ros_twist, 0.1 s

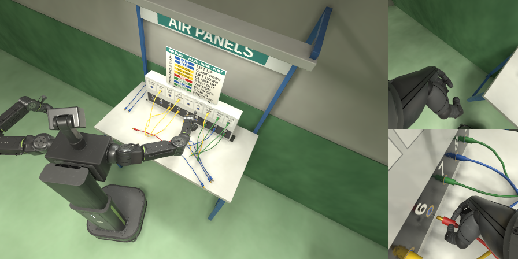R 588 -549 866, 65 28 -70, -30 -75 -59, 4, tips 14 25 91, 16 47 93, 5 38 52, -9 37 47, -19 35 43. L 393 374 1046, 10 -62 -78, -65 -64 42, 14, tips 14 -21 90, 14 -58 91, 5 -37 62, -8 -34 56, -18 -33 50. Base. Camera -429 -528 2212, 58 -2 -81, 10 -99 10

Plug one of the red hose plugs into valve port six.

right_twist: {linear: {x: -0.152, y: 0.058, z: 0.075}, angular: {x: -0.11, y: 0.05, z: 0.09}}
right_gripper: {position: 0.000}
right_thumb: {thumb_x: 0.000, thumb_y: 0.000, thumb_z: 0.000}
right_index: {index_x: 0.000, index_y: 0.000, index_z: 0.000}
right_middle: {middle_x: 0.000, middle_y: 0.000, middle_z: 0.000}
right_ring: {ring_x: 0.000, ring_y: 0.000, ring_z: 0.000}
right_little: {little_x: 0.000, little_y: 0.000, little_z: 0.000}
left_twist: {linear: {x: 0.000, y: 0.000, z: 0.000}, angular: {x: 0.00, y: 0.00, z: 0.00}}
left_gripper: {position: 0.014}
left_thumb: {thumb_x: 0.000, thumb_y: 0.000, thumb_z: 0.000}
left_index: {index_x: 0.000, index_y: 0.000, index_z: 0.000}
left_middle: {middle_x: 0.000, middle_y: 0.000, middle_z: 0.000}
left_ring: {ring_x: 0.000, ring_y: 0.000, ring_z: 0.000}
left_little: {little_x: 0.000, little_y: 0.000, little_z: 0.000}
cmd_vel: {linear: {x: 0.000, y: 0.000}, angular: {z: 0.00}}
